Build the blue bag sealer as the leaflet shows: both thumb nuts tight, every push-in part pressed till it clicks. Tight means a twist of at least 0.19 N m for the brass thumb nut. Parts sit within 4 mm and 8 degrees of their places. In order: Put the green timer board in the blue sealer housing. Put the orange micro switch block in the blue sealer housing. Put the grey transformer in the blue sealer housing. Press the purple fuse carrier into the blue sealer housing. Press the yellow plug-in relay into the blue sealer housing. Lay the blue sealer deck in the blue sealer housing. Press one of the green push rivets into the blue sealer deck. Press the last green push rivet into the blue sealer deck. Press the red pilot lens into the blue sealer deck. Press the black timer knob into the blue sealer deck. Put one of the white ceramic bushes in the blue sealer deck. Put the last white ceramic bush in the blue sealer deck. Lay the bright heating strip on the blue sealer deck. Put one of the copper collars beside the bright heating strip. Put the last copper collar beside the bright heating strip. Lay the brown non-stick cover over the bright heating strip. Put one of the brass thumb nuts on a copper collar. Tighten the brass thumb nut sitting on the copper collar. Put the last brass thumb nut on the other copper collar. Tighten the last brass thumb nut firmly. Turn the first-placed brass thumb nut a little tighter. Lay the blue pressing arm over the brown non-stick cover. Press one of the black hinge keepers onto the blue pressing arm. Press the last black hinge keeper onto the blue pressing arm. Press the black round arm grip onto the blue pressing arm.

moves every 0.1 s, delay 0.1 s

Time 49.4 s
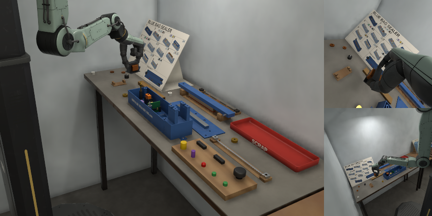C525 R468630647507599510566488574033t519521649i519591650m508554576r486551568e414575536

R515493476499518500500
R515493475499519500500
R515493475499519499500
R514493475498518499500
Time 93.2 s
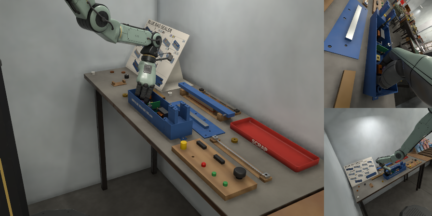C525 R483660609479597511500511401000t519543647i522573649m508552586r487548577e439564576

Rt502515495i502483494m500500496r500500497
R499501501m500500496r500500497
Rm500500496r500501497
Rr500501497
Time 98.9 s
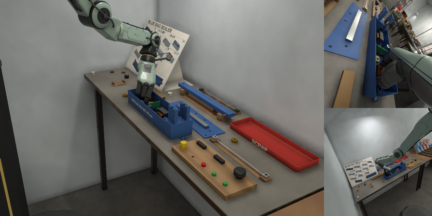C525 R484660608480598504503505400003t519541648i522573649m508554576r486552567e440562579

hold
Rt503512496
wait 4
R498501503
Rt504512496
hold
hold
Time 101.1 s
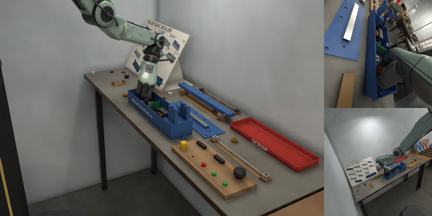C525 R484660608476597509496508400003t519541648i522572649m508554576r486553568e443560579

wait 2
R497500501500501500500t504507498i500497499
R497500501501499500500t499500500i500501500r500500501
R498500500501498499500t500499500r500501500
R498500500501498499500i500501500r500501500
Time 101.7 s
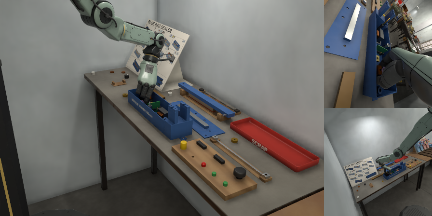C525 R484660608475596509499509400004t519541648i522573649m508554576r486553569e442561578

R499500499501498499500t500498500i500501500r500500499
R499501499502497499500r500499500
R499501499502497499500
R499500498502497500500
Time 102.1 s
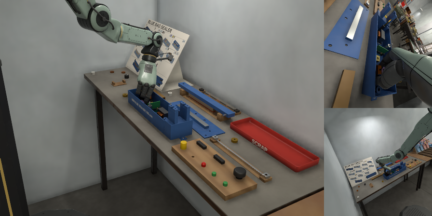C525 R483660608476597510503511401005t519539648i522574649m508554576r486553568e439564576

R500501499501498500500t499499500
R500501499i500502500
hold
Rt498500500
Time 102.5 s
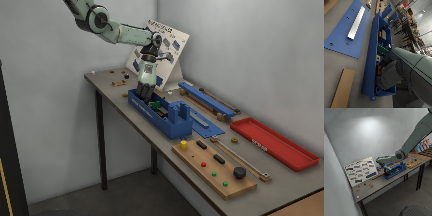C525 R483660608476597510506512401006t520538648i522573649m508554576r486552568e438565574

Rt499500501i498505501m500499514r500496511
Rt500503500
R499501500500501500500t500504500
R499501500500502500500t500505500
R498501500500503500500t500501500
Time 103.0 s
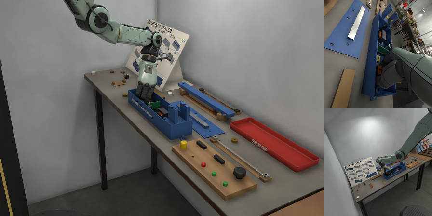C525 R484660608476597511505512401005t520540648i521575649m508552589r486548579e438565574

Rt501506498i501495499m500500499r500500499
R497502500500502500500t502514495i502486496m500499496r500500497
Rt503520492i503479493r500500496
Ri502481493m500500496
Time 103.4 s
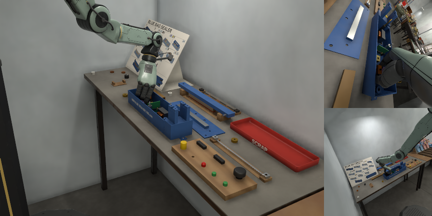C525 R484660609477597511503512401002t519542648i522574649m508553588r486548578e439564575

R499501500t502519493m500500496r500500497
Rm500500496r500500497
Rm500500496r500501497
Rm500500496r500501497
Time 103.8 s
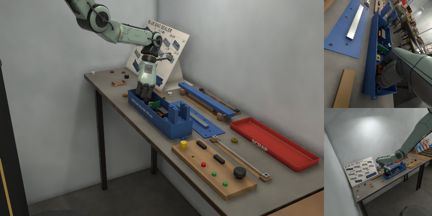C525 R483660609477597511503512401000t520544647i521571648m508552583r486548574e439564575

hold
R499500500500501500500m500500496r500501497
hold
R499499499t502516495i503486496m500501497r500501497
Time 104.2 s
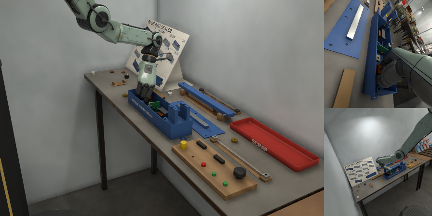C525 R483660609477597511502512401000t520544647i521571648m509552579r486550571e439564575

R499498499t502514495i502487496r500501498
R499497500i502488496m500501499r500501498
R500496500t501514496i501489496r500501499
R500495500t500513496
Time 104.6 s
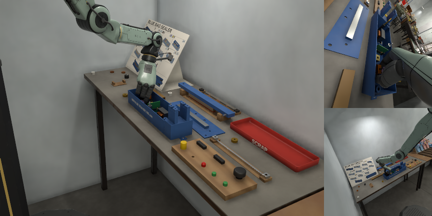C525 R483660609477597511502512401000t521544648i522571649m509553576r486551568e438565575

R500494500i501490497
R500494499t500513496i501490497
R501494499
Rt499513496
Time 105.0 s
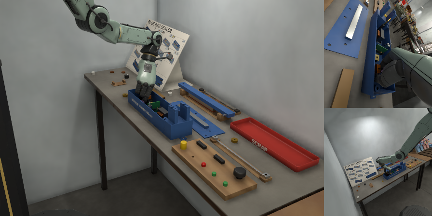C525 R483659609476597511502512401000t522545648i522568648m509554576r486552567e438565574

Ri502491497
hold
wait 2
R502494499
R502492499
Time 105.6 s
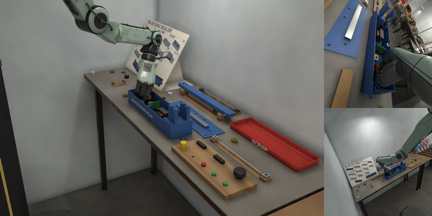C525 R482658609477597511501512401000t523545648i522568648m509554576r486552567e438565574

R503492499
R503491499
R503491499t498514495
R503491499
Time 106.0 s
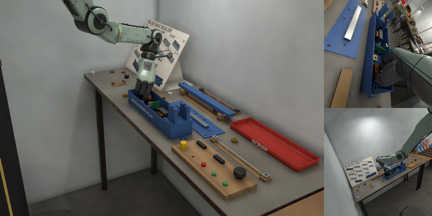C525 R482657609476597511501512401000t523545648i522567648m509554576r486552567e437566573

R503491499
R503491499
R502494499t498507497i500495498
R501496500t500507498i501494498
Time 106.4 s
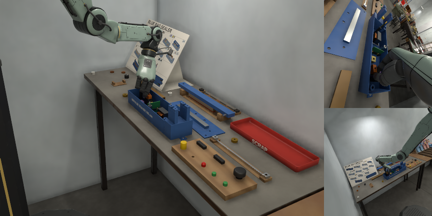C525 R483653609477597511501512401000t521551646i523565648m509554576r486552567e436567572

Rt498492502i498507502m499499514r500497513
R500499500i499503503
Rt499493502
Ri500498501r500500503
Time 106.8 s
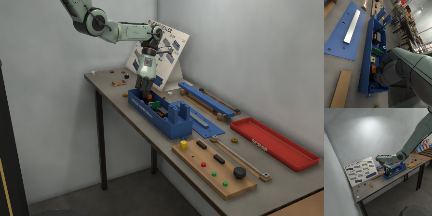C525 R483652609477597511502512401000t520547647i522570649m508552586r486549577e436567572

Ri501494500
Ri501494500
Rt499501500
Rt500508498i501492497m500500498r500500498
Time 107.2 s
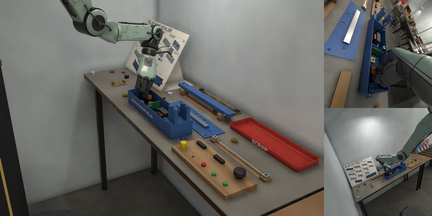C525 R483652609477597511502512401000t520544648i522566651m508553590r486549580e436567572

Rt500514496i502487495m500500496r500500496
Rt501517495i503486494
Rt500511497i502491497m500500496r500500496
R500500500t499505498i500496498m500500496r500500497
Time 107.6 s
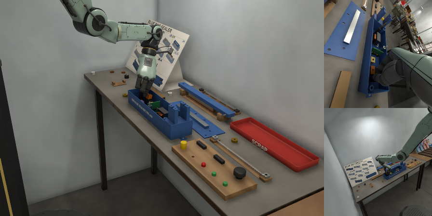C525 R483652609477597511502512401000t521548648i523561650m508553586r486549577e436567572

Rt499505498r500500497
Ri500494498m501500496r500501497
Rt500506498m501500496r500501497
Rt500508498i501492497r500501497
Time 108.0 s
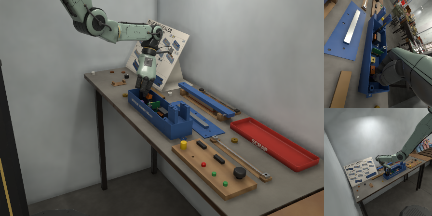C525 R483652609477597511502512401000t520548648i522563650m508553582r486549573e436567572

Rt500507498m500500497r500501497
Rt500506499i501494498m500501497
Rr500501498
hold
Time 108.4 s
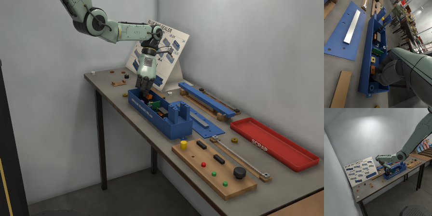C525 R483652609477597511502512401000t520548648i522563650m508553578r486550569e436567572

Rt500506498
R499499500500500499500t499501499i500498499m500499504r500499503
R499498499500500498500t499494500i499506500m500498509r500499506
R498498499499500498500t499490500i499511500m499499508r500499506
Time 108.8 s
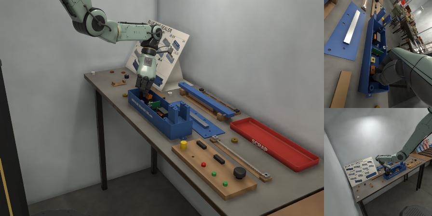C525 R483652609478597511502512401000t520548648i522563650m509553578r486550570e436567572

R498498499499500498500m499500508r500499507
R499498500500500497500t498492501i499507500m500500503r500499506
R499497499500500497500t498494501m500500503r500499505
R500494498499499497500m500500502
